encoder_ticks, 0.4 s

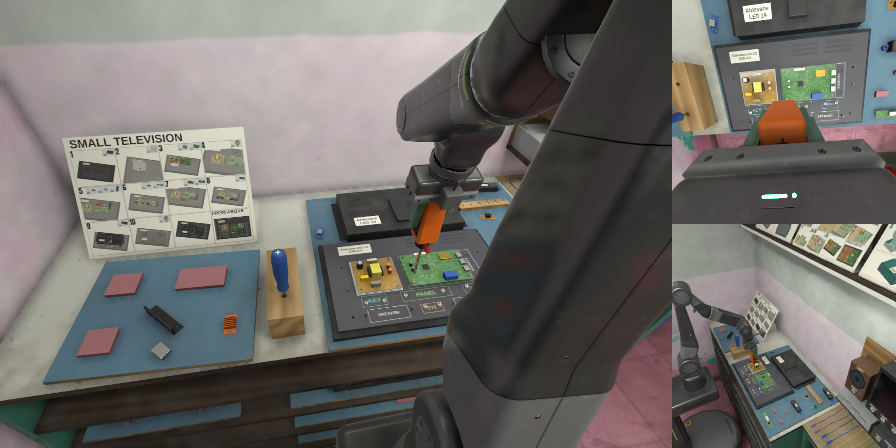R joints 6 14 108 2 46 -5, 435 -96 229, 21 0 -98, -2 -100 -1, 42. Torso joints 474. Base. Camera -10 163 637, 74 -14 -66, -18 -98 0
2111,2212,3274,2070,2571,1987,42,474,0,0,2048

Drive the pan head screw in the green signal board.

2114,2215,3277,2069,2565,1983,32,474,0,0,2048
